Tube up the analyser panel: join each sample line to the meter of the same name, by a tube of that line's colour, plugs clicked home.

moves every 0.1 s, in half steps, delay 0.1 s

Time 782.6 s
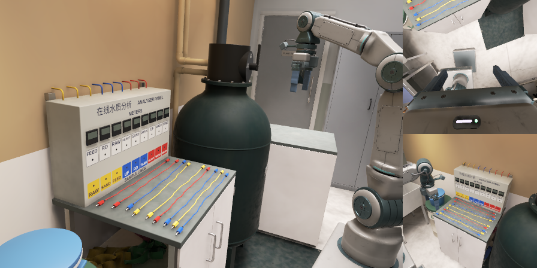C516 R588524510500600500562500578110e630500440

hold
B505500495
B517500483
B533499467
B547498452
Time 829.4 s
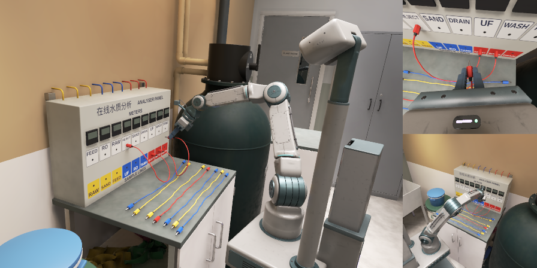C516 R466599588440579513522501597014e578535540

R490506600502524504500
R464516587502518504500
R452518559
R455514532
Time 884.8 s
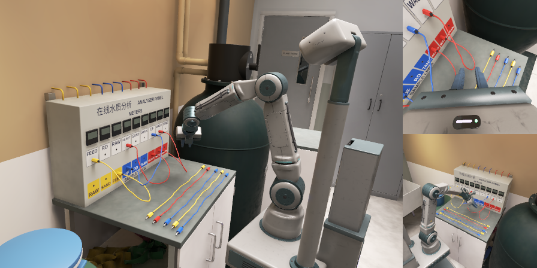C516 R486606574491576564599501513025e560521497

R563544577500538500500
R558558572500536500500
R550570567501534499500
R541580559501530499500
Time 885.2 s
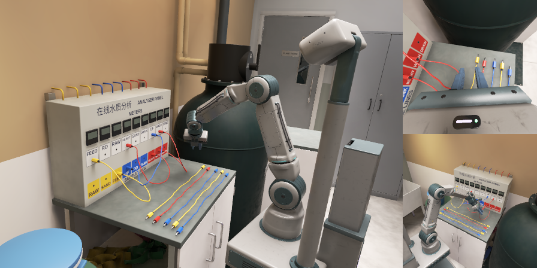C516 R500617592511577563598501482025e550526507

R532586551500526500500
R523578540500520500500
R513560528500514500500
R508538515
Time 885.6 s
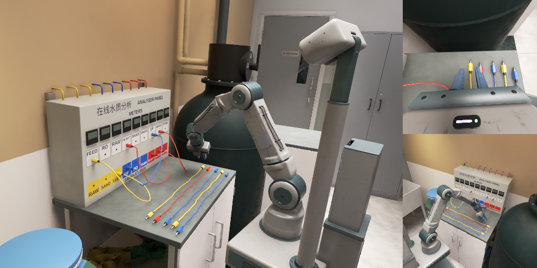C516 R506634602522576561594500465025e540535516

R505520507500502500500
hold
R500502500
R500502500
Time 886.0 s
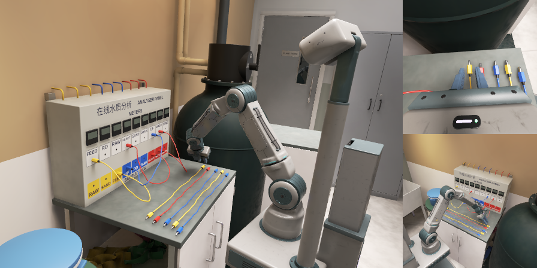C516 R507638603523576560593500464025e538536517

hold
R500500500500502500500
hold
hold
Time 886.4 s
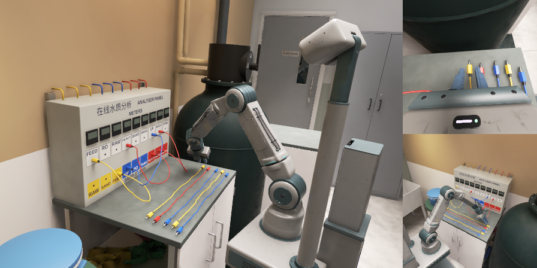C516 R507638603524576560593500463025e538536517

hold
R500516506
R502530510500502500500
R502534513
